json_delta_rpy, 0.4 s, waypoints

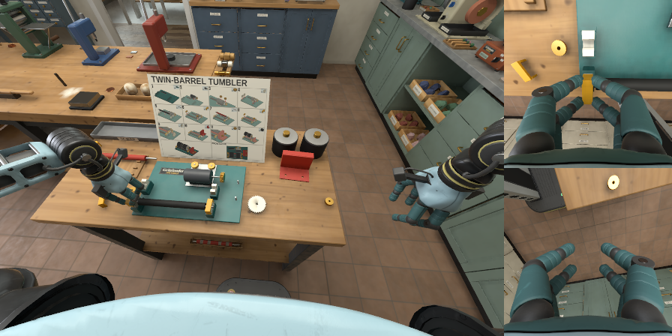R 326 -341 175, 0 0 -100, 98 -21 0, 35, tips 19 -26 131, 19 26 131, -19 26 131, -19 -26 131. L 349 394 81, 0 3 -100, -1 -100 -3, 9, tips 18 11 130, 19 -13 131, -19 -13 130, -19 12 130. Base. Camera 125 6 583, 58 4 -81, 8 -100 0

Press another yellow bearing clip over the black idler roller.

{"right": {"position": {"x": 0.1, "y": -0.2, "z": 0.0}, "rotation": {"roll": 0.1, "pitch": -0.2, "yaw": 0.1}, "thumb": {"thumb_x": 0.0, "thumb_y": 0.1, "thumb_z": 0.0}, "index": {"index_x": 0.0, "index_y": -0.1, "index_z": -0.1}, "middle": {"middle_x": 0.0, "middle_y": -0.1, "middle_z": 0.0}, "ring": {"ring_x": 0.0, "ring_y": -0.1, "ring_z": -0.1}}, "left": {"position": {"x": 0.0, "y": 0.0, "z": -6.0}, "rotation": {"roll": -0.5, "pitch": 0.0, "yaw": 0.6}, "grip": 0.00, "thumb": {"thumb_x": 0.0, "thumb_y": -26.2, "thumb_z": -15.1}, "index": {"index_x": 0.0, "index_y": 42.8, "index_z": -34.9}, "middle": {"middle_x": 0.0, "middle_y": 41.0, "middle_z": -31.4}, "ring": {"ring_x": 0.0, "ring_y": -39.1, "ring_z": -29.6}}, "base": {"forward": -0.1, "left": 0.1, "turn_left": 0.1}}
